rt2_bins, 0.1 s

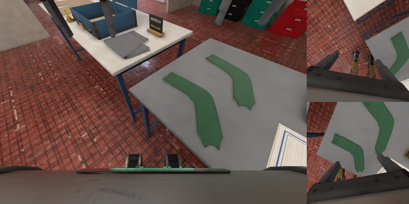R 452 -239 1070, 0 0 -100, 0 -100 0, 110. L 424 172 1050, 0 0 -100, 0 -100 0, 110. Base. Head 0 56. Camera 111 0 1172, 56 0 -83, 0 -100 0

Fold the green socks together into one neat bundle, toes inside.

0 128 128 128 128 128 128 0 128 128 128 128 128 128 0 133 128 115 128 128
